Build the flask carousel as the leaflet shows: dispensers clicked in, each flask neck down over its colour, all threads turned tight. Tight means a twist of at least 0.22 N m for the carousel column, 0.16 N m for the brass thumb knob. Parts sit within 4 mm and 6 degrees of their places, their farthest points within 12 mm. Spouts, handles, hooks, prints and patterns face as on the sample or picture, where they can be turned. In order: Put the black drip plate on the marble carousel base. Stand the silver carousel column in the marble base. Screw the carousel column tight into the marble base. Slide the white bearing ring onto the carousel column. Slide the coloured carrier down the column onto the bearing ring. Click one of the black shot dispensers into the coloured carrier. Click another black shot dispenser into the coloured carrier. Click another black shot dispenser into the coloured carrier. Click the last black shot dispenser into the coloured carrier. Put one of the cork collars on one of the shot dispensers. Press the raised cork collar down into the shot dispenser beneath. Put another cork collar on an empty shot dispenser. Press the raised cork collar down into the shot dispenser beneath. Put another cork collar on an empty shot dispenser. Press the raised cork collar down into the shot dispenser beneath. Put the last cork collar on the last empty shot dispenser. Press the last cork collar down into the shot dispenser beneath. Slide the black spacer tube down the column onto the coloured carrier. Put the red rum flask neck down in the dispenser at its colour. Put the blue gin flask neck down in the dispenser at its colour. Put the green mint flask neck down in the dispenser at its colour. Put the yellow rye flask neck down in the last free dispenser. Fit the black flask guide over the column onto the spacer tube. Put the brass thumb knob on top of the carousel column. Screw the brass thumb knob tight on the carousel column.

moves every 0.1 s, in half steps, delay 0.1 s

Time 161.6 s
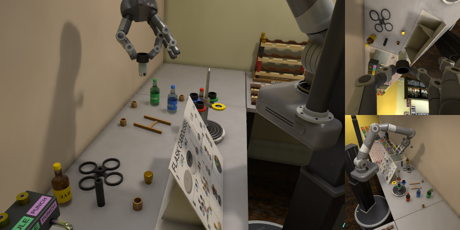C528 R480554457510588454599498517030t500473675i530599675m500526678r470599675e561476446

R562430586503508499500
R564432585505516498500
R568434587505524498500
R571440584505530498500e553474513
R575444585505532498500
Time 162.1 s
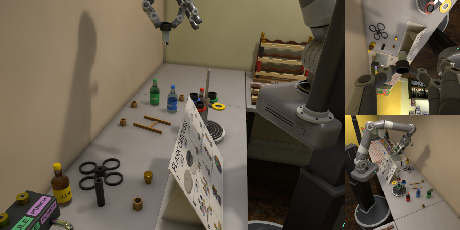C528 R500533483503590456600497501030t500473675i530599675m500526678r470599675e578466455

R580450583505532498500
R587458584505534498500
R593470580503534499500
R597488573502532501500
R598516560502532501500
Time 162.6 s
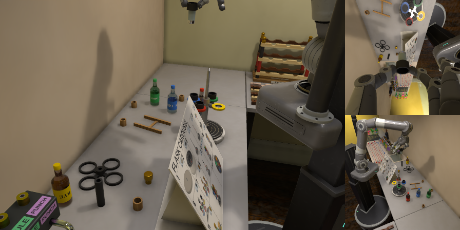C528 R523522506489591460595498469030t500473675i530599675m500526678r470599675e597460458

R598550545501532498500
R586578527500532500500
R568598509500534500500
R552610496500534500500
R539616490499532502500
